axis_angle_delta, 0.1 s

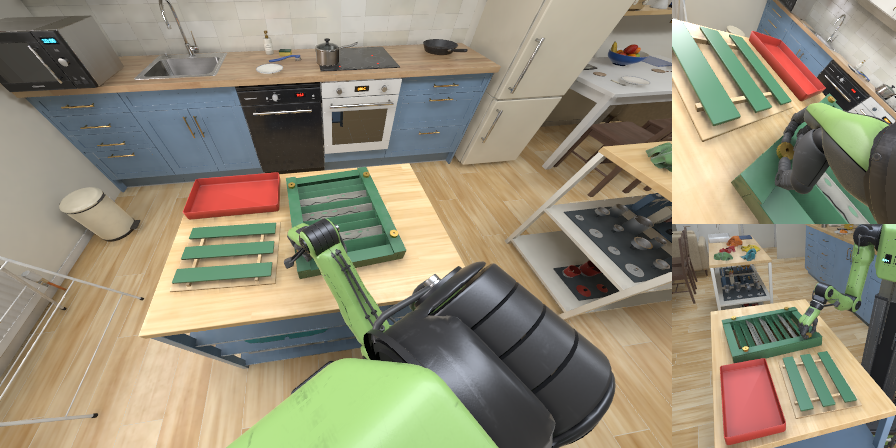R 465 -161 52, 0 0 -100, 100 -2 0, 9, tips 14 30 107, 22 63 108, 6 45 72, -10 41 64. Base. Head -35 52. Camera 111 -43 650, 51 -35 -79, -57 -82 0

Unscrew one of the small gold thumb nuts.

position: 0.0 0.0 0.0; gripper: 0.0; thumb: -0.5 0.8 -0.2; index: 0.3 -0.7 -0.2; middle: 0.0 0.0 -0.1; ring: 0.0 0.0 -0.1
base: 0.0 0.0 0.0
head: 0.1 0.0
